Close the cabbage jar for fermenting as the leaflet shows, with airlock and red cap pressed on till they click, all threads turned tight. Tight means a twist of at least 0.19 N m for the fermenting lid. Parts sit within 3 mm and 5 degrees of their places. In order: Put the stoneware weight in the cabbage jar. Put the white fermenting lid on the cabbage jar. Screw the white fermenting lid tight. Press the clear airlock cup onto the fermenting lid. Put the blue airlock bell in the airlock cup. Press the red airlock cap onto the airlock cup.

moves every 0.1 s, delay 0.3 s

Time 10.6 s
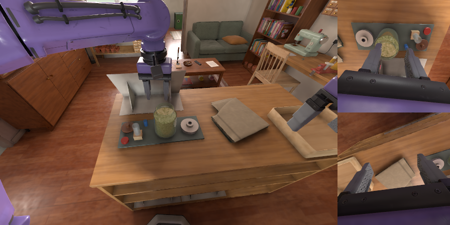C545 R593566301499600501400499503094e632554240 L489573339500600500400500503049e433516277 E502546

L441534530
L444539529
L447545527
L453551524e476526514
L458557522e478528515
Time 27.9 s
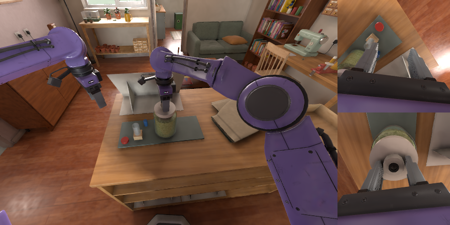C545 R496603360500600500479500598057e548540294 L428588350500600500428500569064e391537274 E502546

R500500499500469500500
R500500499500449500500
R500500500500437500500
R500500500500432500500
R500500500500431500500
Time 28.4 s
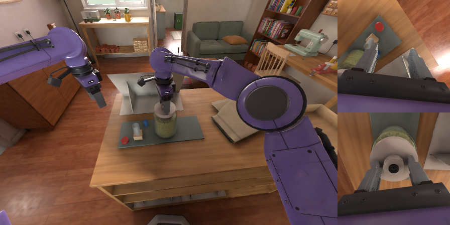C545 R496603360500600500463500593057e548540294 L428588350500600500428500569064e391537274 E502546

R500500500500430500500
R500500500500430500500
R500500500500430500500
R501500500499430500500
R501500500499430500500
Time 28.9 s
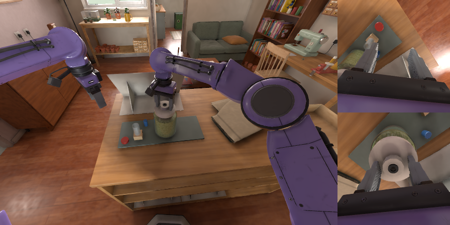C545 R496603360500600500404500527057e551543296 L428588349500600500428500569064e391537274 E502546

R500500500499430500500
R500500500500430500500
R500500500500430500500
R500500500500430501500
R500500499500430501500
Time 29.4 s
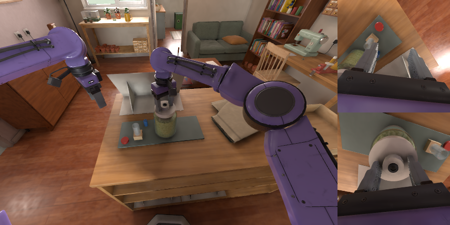C545 R496603360500600500422500437057e554547299 L428588349500600500428500569064e391537274 E502546

R500500500500431501500
R500500500500431500500
R500500500500430500500
R500500500500430500500
R500500500500430500500
